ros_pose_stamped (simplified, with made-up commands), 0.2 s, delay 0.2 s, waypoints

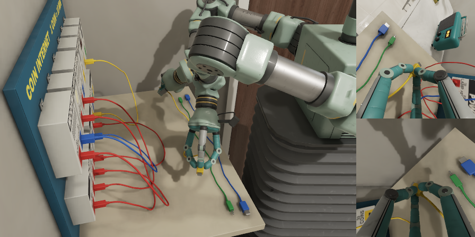R 527 -326 922, 45 -62 -65, -38 53 -76, 7, tips 0 -4 144, 15 6 145, -13 5 145. L 400 146 957, 10 72 -69, 10 68 72, 7, tips 0 5 144, 14 -6 145, -14 -5 146. Base. Camera 450 703 1504, 1 -81 -58, -100 -2 0
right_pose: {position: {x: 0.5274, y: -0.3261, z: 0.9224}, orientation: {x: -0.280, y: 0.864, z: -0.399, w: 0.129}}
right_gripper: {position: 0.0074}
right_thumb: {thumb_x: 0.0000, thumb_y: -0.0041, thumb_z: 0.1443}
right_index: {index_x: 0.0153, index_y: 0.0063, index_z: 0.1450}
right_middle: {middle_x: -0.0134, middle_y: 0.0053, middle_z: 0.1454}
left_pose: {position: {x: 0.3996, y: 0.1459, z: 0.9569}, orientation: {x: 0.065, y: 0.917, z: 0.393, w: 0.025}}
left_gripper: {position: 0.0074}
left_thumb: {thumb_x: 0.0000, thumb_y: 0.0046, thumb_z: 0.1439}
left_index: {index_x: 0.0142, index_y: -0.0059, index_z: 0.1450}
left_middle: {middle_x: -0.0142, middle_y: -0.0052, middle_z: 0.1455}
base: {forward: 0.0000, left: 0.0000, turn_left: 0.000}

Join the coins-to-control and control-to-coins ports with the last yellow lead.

right_pose: {position: {x: 0.5457, y: -0.3126, z: 0.9473}, orientation: {x: -0.435, y: 0.797, z: -0.368, w: 0.200}}
right_gripper: {position: 0.0000}
right_thumb: {thumb_x: 0.0000, thumb_y: 0.0025, thumb_z: 0.1403}
right_index: {index_x: -0.0006, index_y: 0.0005, index_z: 0.1369}
right_middle: {middle_x: 0.0046, middle_y: -0.0007, middle_z: 0.1364}
left_pose: {position: {x: 0.4430, y: 0.0685, z: 1.0209}, orientation: {x: 0.221, y: 0.886, z: 0.396, w: 0.098}}
left_gripper: {position: 0.0000}
left_thumb: {thumb_x: 0.0000, thumb_y: 0.0007, thumb_z: 0.1420}
left_index: {index_x: -0.0038, index_y: -0.0009, index_z: 0.1360}
left_middle: {middle_x: 0.0038, middle_y: 0.0008, middle_z: 0.1356}
base: {forward: -0.0002, left: 0.0000, turn_left: 0.000}
